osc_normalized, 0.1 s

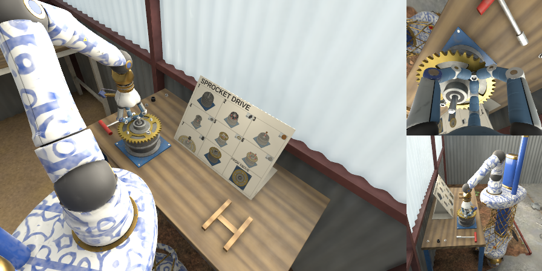R 485 101 116, 1 1 -100, 93 -37 1, 12, tips 0 -15 132, 13 6 132, -11 7 132. Base. Camera -161 -244 756, 69 5 -72, 15 -99 7

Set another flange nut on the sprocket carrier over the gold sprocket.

[0.000, 0.000, 0.000, 0.000, 0.000, 0.000, 1.00, 0.000, 0.000, 0.000, 0.000, 0.000, 0.000, 0.000, 0.000, 0.000, 0.000, 0.000, 0.000]
